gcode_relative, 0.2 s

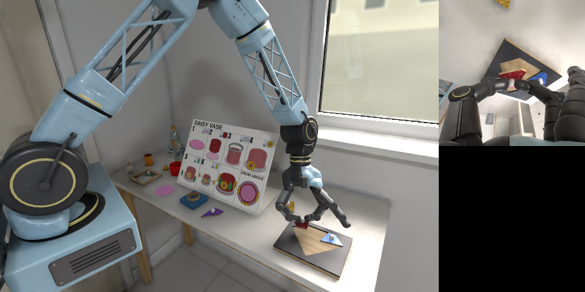R 628 -182 816, -15 -24 -96, 73 -69 6, 9, tips 0 -18 158, 30 113 166, 0 14 160, -30 113 166. Camera 102 -534 1326, 52 76 -38, 81 -58 -6

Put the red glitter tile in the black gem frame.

G91 G1 X0.0 Y-0.6 Z-8.3 A-0.1 B0.3 C-0.1 S0.0
